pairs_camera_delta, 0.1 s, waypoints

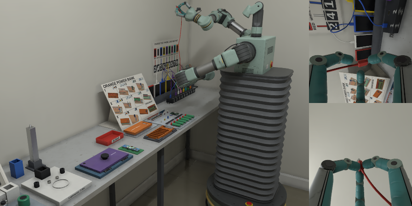R 158 -650 2049, -76 -54 35, -35 80 48, 10, tips 0 -9 131, 14 5 132, -14 6 132. L 179 -158 2184, -79 19 59, 53 70 48, 36, tips 0 26 133, 22 -12 132, -23 -13 133. Base. Camera 679, 0 -96 -29

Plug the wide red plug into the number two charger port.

R: position x=+0 y=+0 z=-1 rotation rx=-0.3 ry=-0.2 rz=+0.1 grip=-10 thumb thumb_x=+0 thumb_y=+12 thumb_z=-8 index index_x=-24 index_y=-12 index_z=-22 middle middle_x=+24 middle_y=-12 middle_z=-23 | L: position x=+23 y=-8 z=-19 rotation rx=-7.7 ry=+2.7 rz=+0.0 grip=-1 thumb thumb_x=+0 thumb_y=+0 thumb_z=+0 index index_x=+1 index_y=+0 index_z=+0 middle middle_x=+0 middle_y=+0 middle_z=+0 | base forward=+0 left=+0 turn_left=+0.0
